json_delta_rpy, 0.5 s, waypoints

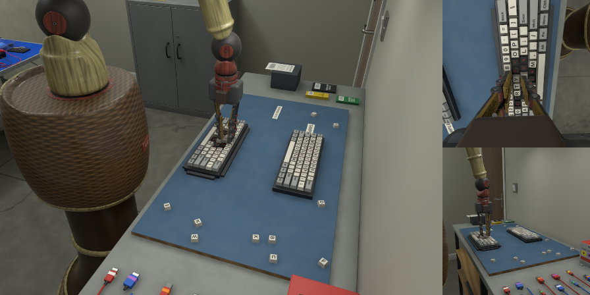R 445 53 62, 0 0 -100, -97 24 0, 22. Base. Camera 531 -876 657, -9 82 -57, 99 11 0

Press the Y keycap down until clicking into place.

{"arm": {"position": {"x": -0.8, "y": 0.1, "z": 4.0}, "rotation": {"roll": 0.0, "pitch": 0.4, "yaw": 0.0}, "grip": 0.00}, "base": {"forward": -0.3, "left": -0.2, "turn_left": 0.0}}
